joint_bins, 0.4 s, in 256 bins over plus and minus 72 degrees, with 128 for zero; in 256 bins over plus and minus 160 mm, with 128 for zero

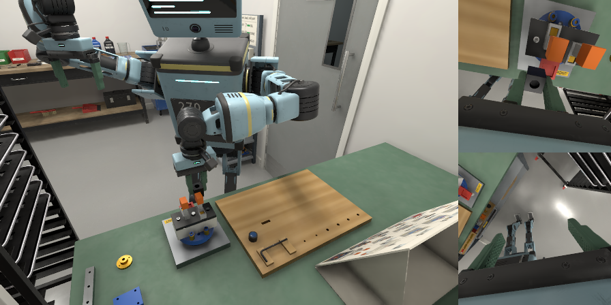R joints 138 47 -84 98 118 -115 58, 410 -258 408, 0 0 -100, 0 -100 0, 110. L joints 114 25 -98 93 -83 84 -78, 492 97 141, 0 0 -100, 57 -82 0, 30. Torso joints 480. Base. Camera 1008 296 603, -83 -16 -53, -19 98 0

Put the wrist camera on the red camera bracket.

128 128 128 128 128 128 128 255 121 119 126 118 123 123 128 1 128 128 128 128
